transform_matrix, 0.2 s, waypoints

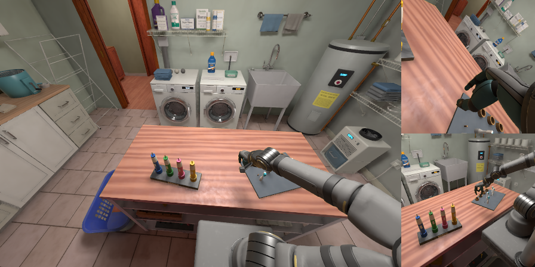R 408 0 169, 0 1 -100, 97 23 0, 14, tips 13 20 104, 13 58 105, 6 36 62. Base. Camera 21 166 724, 73 6 -68, 9 -100 0
matrix: -0.233 0.973 0.004 0.408 0.973 0.232 0.005 0.000 0.004 0.005 -1.000 0.169; gripper: 0.014; thumb: 0.013 0.020 0.104; index: 0.013 0.058 0.105; middle: 0.006 0.036 0.062
base: 0.000 0.000 0.000

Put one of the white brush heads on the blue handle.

matrix: -0.121 0.993 0.005 0.415 0.993 0.121 -0.004 -0.079 -0.005 0.005 -1.000 0.142; gripper: 0.011; thumb: 0.013 0.022 0.104; index: 0.013 0.056 0.105; middle: 0.005 0.036 0.062
